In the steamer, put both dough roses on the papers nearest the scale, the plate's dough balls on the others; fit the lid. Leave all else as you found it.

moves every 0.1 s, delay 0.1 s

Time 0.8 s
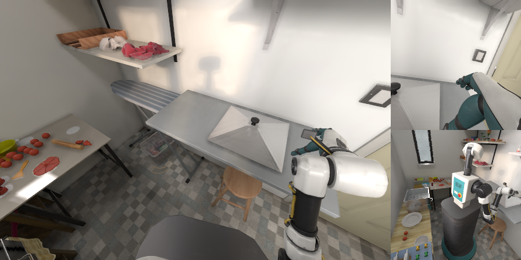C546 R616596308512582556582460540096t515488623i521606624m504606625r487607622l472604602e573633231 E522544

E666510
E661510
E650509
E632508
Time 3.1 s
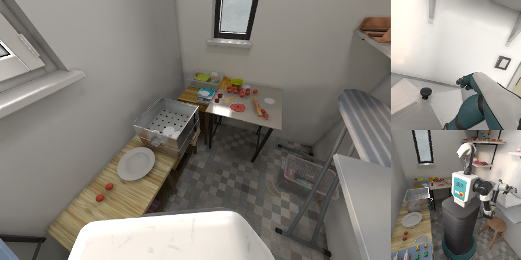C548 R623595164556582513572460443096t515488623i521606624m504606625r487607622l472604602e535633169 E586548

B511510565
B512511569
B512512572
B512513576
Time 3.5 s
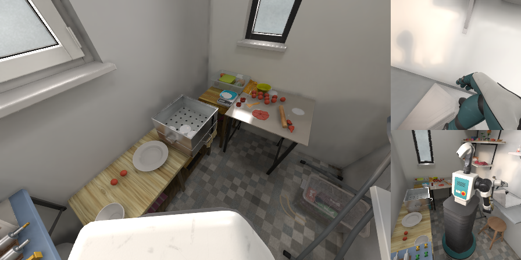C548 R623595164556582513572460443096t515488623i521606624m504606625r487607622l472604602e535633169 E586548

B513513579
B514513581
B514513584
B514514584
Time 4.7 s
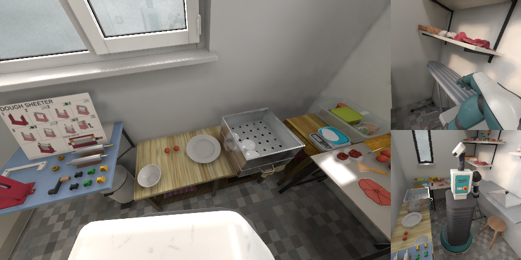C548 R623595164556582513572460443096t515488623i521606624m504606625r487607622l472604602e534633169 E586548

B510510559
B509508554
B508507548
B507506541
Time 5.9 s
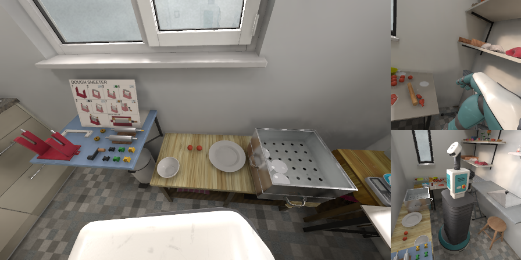C548 R623595164556582513572460443096t515488623i521606624m504606625r487607622l472604602e535633168 E586548

B504489526
B506486532
B507484540
B508481546
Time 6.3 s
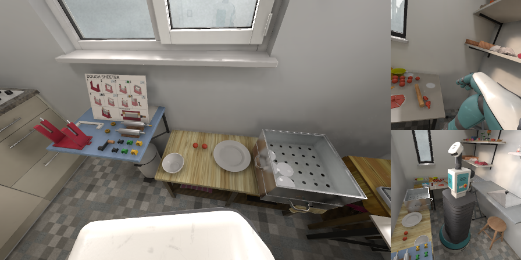C548 R623595164556582513572460443096t515488623i521606624m504606625r487607622l472604602e535633168 E586548

B509479553
B511476558
B512474564
B513472569
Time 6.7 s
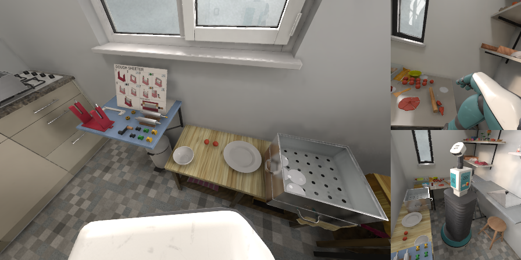C548 R623595164556582513572460443096t515488623i521606624m504606625r487607622l472604602e535633168 E586548

B514471573
B514470576
B514469578
B515467581
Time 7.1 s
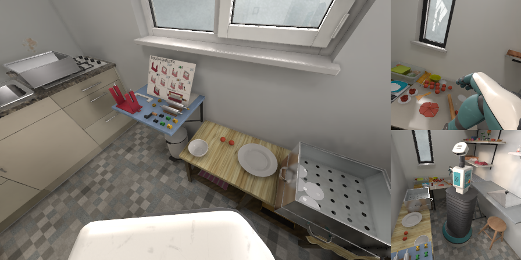C548 R623595164556582513572460443096t515488623i521606624m504606625r487607622l472604602e535633169 E586548

B516466583
B516467583
B517466585
B516467583
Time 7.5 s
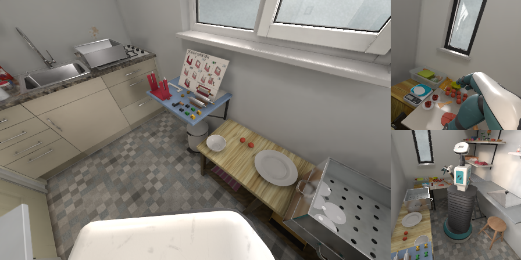C548 R623595164556582513572460443096t515488623i521606624m504606625r487607622l472604602e535633169 E586548

B515468581
B515468580
B515469578
B514470574
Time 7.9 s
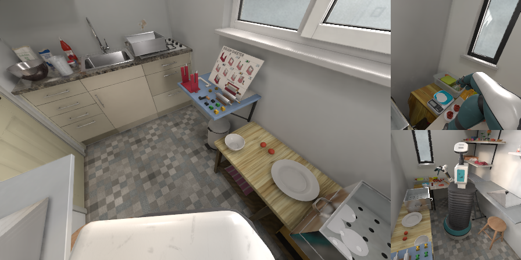C548 R623595164556582513572460443096t515488623i521606624m504606625r487607622l472604602e535633169 E586548

B513472569
B512474565
B511476561
B510478554
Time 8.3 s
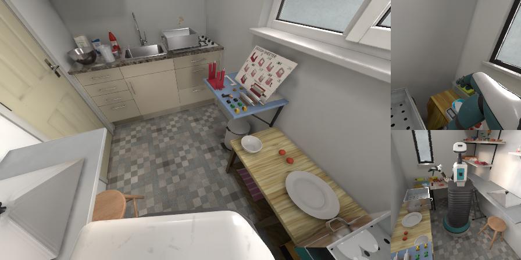C548 R623595164556582513572460443096t515488623i521606624m504606625r487607622l472604602e535633170 E586548

B509480549
B507483542
B506485536
B505488528
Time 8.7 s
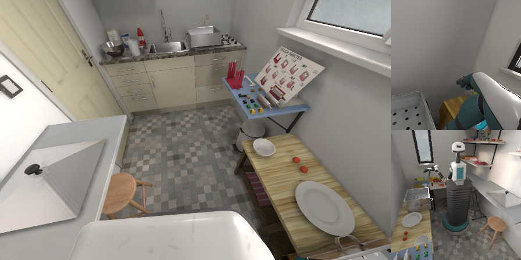C548 R623595164556582513572460443096t515488623i521606624m504606625r487607622l472604602e535633170 E586548

B503492521
B502495514
B501497507
hold
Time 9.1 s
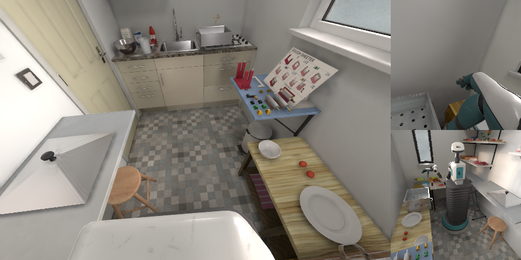C548 R623595164556582513572460443096t515488623i521606624m504606625r487607622l472604602e535633169 E586548

hold
hold
hold
hold
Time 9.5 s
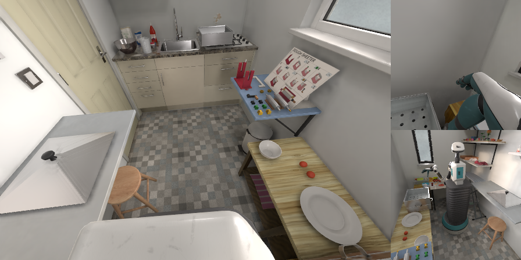C548 R623595164556582513572460443096t515488623i521606624m504606625r487607622l472604602e535633169 E586548

E496500
E482499
E459498
E430496
E402494
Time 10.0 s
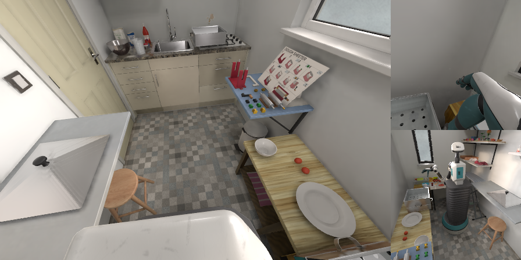C548 R629595176554582519577460451096t515488623i521606624m504606625r487607622l472604602e541633172 E580548

E377493
E356492
E341491
E333491
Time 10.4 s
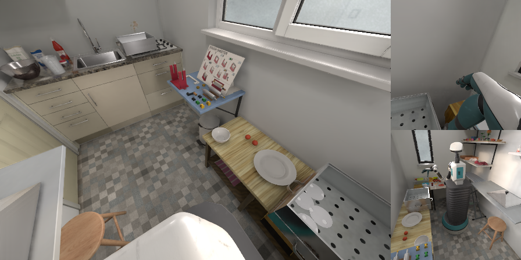C547 R640595247537582543592460497096t515488623i521606624m504606625r487607622l472604602e566633198 E550546

E331491
E336491
E348492
E366492
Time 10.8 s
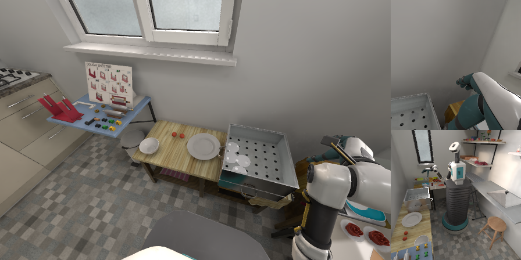C546 R595596332499582557571460558096t515488623i521606624m504606625r487607622l472604602e572633247 E508544

E389494
E417495
E448497
hold
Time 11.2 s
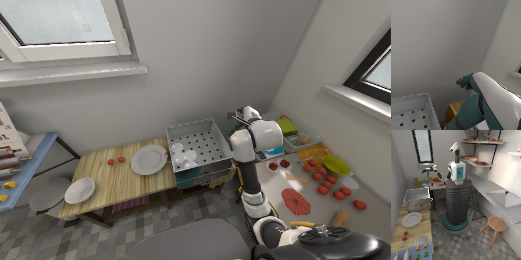C545 R539596362473582551537460584096t515488623i521606624m504606625r487607622l472604602e557634275 E481542

hold
hold
hold
hold
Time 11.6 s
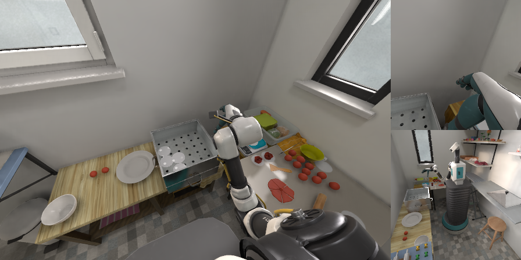C544 R531596364470582549532460586096t515488623i521606624m504606625r487607622l472604602e554634278 E478542

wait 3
Ri501500500r500487501l500497502
Ri502500500m501500500r500460494l502476507
Ri502500500m502500500r502440468l506444494
Rm502500500r503451451l507440465
Rr503477455l504464454
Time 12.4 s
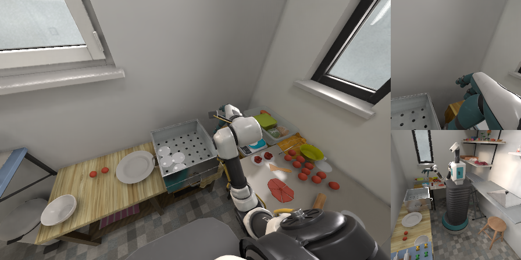C544 R531596364470582549532460586096t515488623i523605624m505606625r488551602l476559604e554634278 E478542

Rl501493468
Rr500500492l500501486
Rr500500497
R499499499l501500497
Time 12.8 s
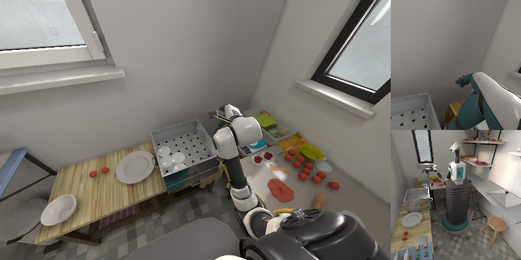C544 R531596364470582549532460586096t515488623i523606624m506606625r490540568l478539562e554634278 E478542

R500502500499501501500
R502507500497503502500
R505513501495505503500
R508518502494507505500
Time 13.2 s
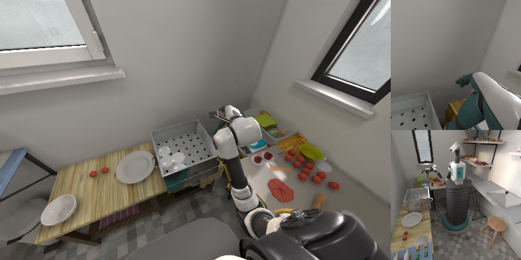C544 R532599364470583547535463586096t515488623i523606624m506606625r490540566l479539560e556634277 E478542

R511523502493509506500
R514528502492511507500
R517532501491513507500
R521536500490516508500
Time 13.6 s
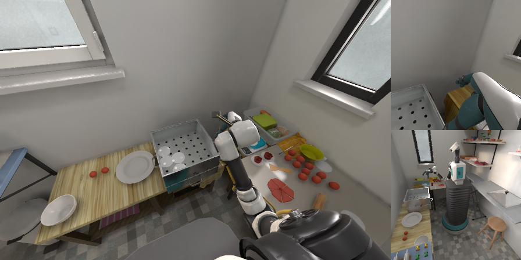C544 R537610365468585542549477584096t515488623i523606624m506606625r490540566l479539560e565633273 E478542

R526537499490519508500
R530539498491521508500
R534539496492522507500
R538539494493523506500
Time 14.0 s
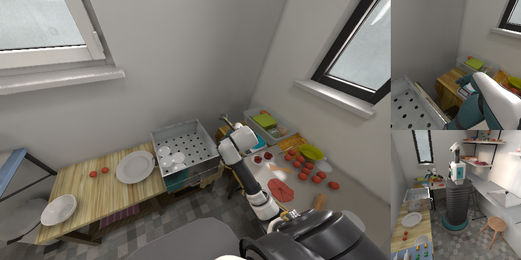C544 R549627365469587539572495569096t515488623i523606624m506606625r490540566l479539560e578630268 E478542

R540537493494524505500
R543535491495526504500
R545532489497526502500
R546527488499525501500
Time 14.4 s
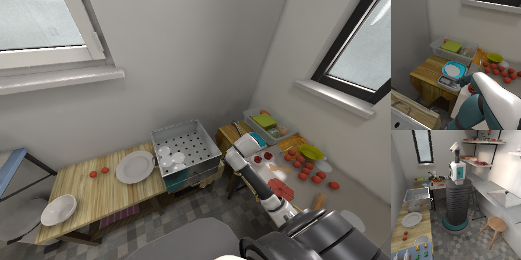C544 R567643362477588541592505539096t515488623i523606624m506606625r490540566l479539560e590625263 E478542

R545523488501524500500
R543519488502522498500
R542515488503520497500
R537511488503518497500
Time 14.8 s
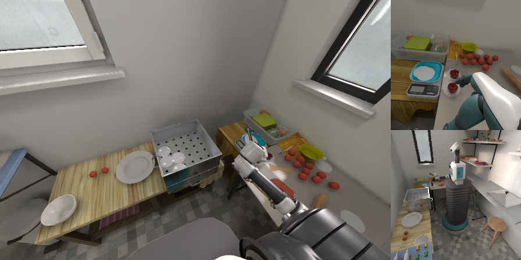C544 R587653357493588548600504507096t515488623i523606624m506606625r490540566l479539560e599618260 E478542

R533508489503516498500
R528505491503513498500
R523503493503510497500
R515501495503507498500
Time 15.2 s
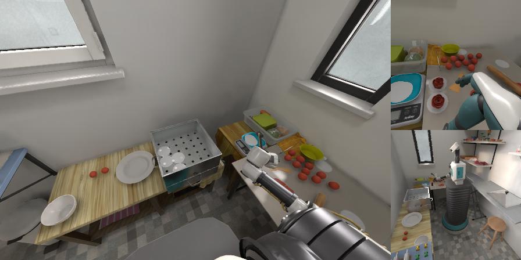C544 R601656353506585552599502486096t515488623i523606624m506606625r490540566l479539560e605612259 E478542

R509500497502505499500
hold
R500499499
hold
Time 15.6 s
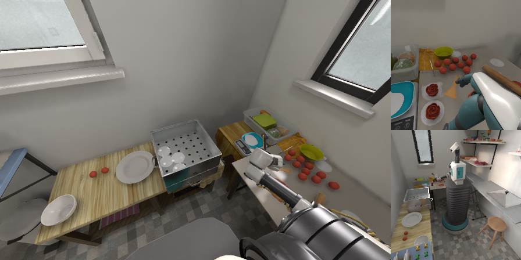C544 R605657352510584554598501480096t515488623i523606624m506606625r490540566l479539560e606611258 E478542

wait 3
R498498500
R498497500
hold
hold
R499504503t500502501i500497501m500498500
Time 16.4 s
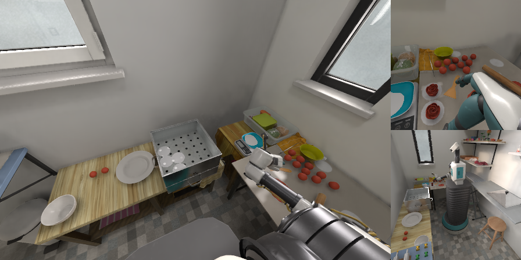C544 R604656352510584554598501480096t515488623i523606624m506606625r490540566l479539560e606611258 E478542

R500509507500500499500t500512501i500485501m500488500
R500513509t500511501m500488500
R500514509t500513501i501489500m500488500
R501514509t500511500m500489500
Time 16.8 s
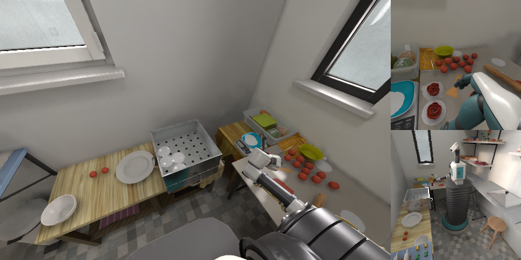C544 R605661355511584554598500480079t515499624i523591626m506595625r490540566l479539560e599618259 E478542

R501513509t500505500i500496500m500495500
R501513509t500504500i500496500m500495500
R501514509t500502500i500499500m500499500r500501499
R501514509t500503500m500498500r500501498l500500498
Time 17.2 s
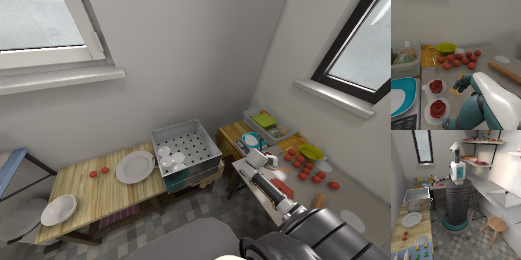C544 R606667359511584553598500480064t515507625i524586626m506587625r490540566l479539560e593622261 E478542

R501514509t500501500i500499500r499500500l500500499
R501514509t500501500m500498500r500500499l500500499
R501513509t500502500i500499500r500500501l500500501
R501513509t499500500m501500500
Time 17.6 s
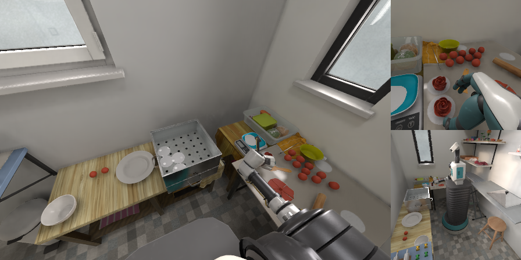C544 R607674363511584553598500480062t515509625i524586626m506585625r490540565l479539558e588626264 E478542

R501513508t500499500m500501500
R501513508t500499500
R501513508
R501511508
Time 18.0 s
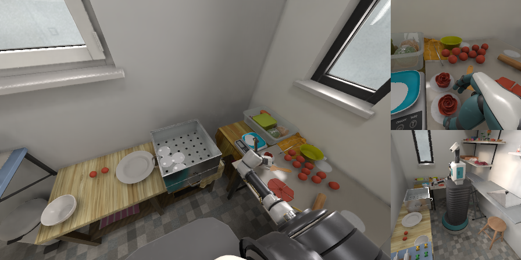C544 R607680367511584554598500480062t515509625i524586626m506585625r490540566l479539559e583628267 E478542

R501509507
R500505503
hold
hold
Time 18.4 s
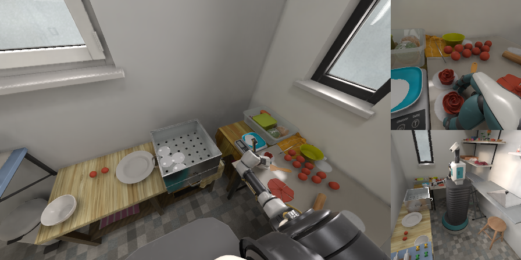C544 R608684369511584554598500480062t515509625i524586626m506586625r490540566l479539559e580629269 E478542

R500498499t500505500i500495500m500494500
Rt500511500i500489500m500488500
Rt500511500i500489500m500488500
Rt500500499i500499500m500499500
Rt500502499i500499499m500499499r500500499l500500499
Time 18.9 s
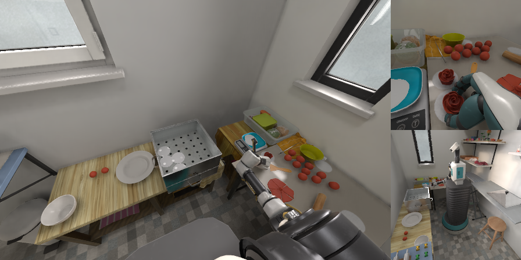C544 R608684369511584554598500480042t515518625i524575626m506574626r490540566l479539559e580629269 E478542

Rt500503499i500498499m500498499r500500498l500500498
R499497500t500504500i500497500r500500497
R499493500
R499488500l501500499
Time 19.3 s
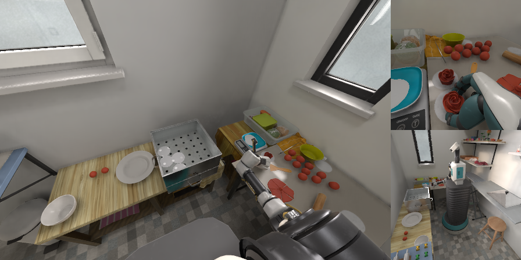C544 R608683369511584554598500480040t515519624i524574625m506574625r490540564l478539558e580628269 E478542

R499484499i500499500
R499480499499500500500t500502500m500498500
R499476500i500499500
R499473500i500498500
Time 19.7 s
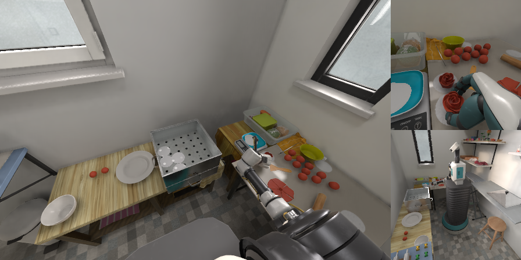C544 R608677369511584553598500480039t515519624i524574625m506573625r490540563l479539557e584626269 E478542

R499477500t500502500
R500483500m500498500
R499491499t500503500
R499495500i500499500
